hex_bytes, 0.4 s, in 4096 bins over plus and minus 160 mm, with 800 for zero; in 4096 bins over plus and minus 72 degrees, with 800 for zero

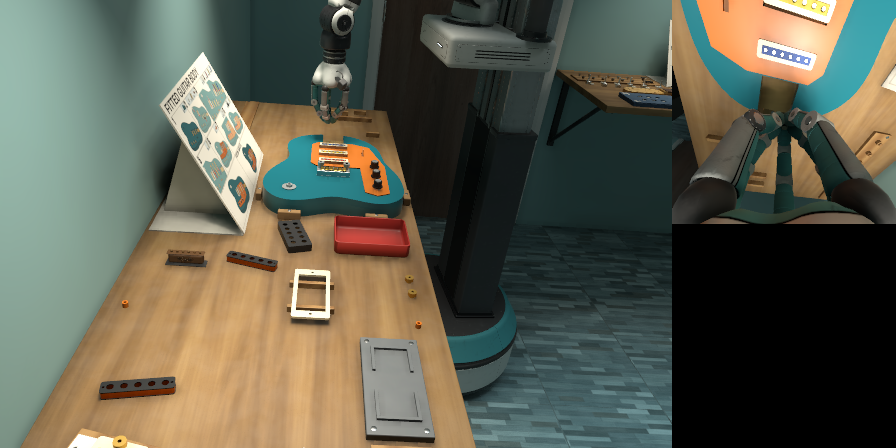R 20 498 1481, 0 100 1, -76 -1 65, 6, tips 0 -11 147, 10 -3 148, 7 9 147, -6 9 148, -10 -3 148. Base. Camera 600, 4 49 87, 100 -7 0

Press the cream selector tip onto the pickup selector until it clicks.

8FE2D3838800800800FFF80080080080080080080080080080E7F27F0800800800800800800
